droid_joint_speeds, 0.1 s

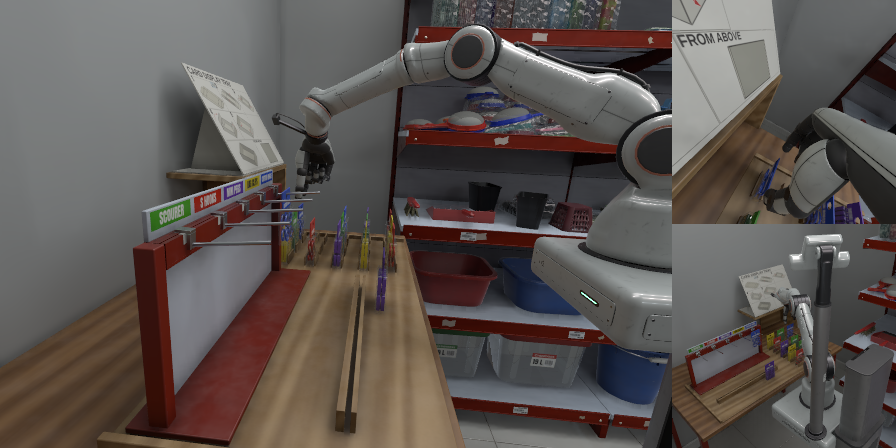R joints 31 56 52 -50 57 64, 740 -504 169, 17 2 -99, 1 -100 -2, 48, tips 21 18 177, 21 114 178, 9 62 105, -14 57 94, -31 55 85. Torso joints 588. Base. Camera 518 644 356, 9 -97 -24, -99 -10 4

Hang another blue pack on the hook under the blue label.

[0.01, 0.01, 0.02, 0.03, -0.06, 0.02, 0.65, 0.000, 0.000, 0.000, 0.000, 0.000, 0.000, 0.000, 0.000, 0.000, 0.000, 0.000, 0.000, 0.000, 0.000, 0.000, 0.000, 0.000, 0.000, 0.00]
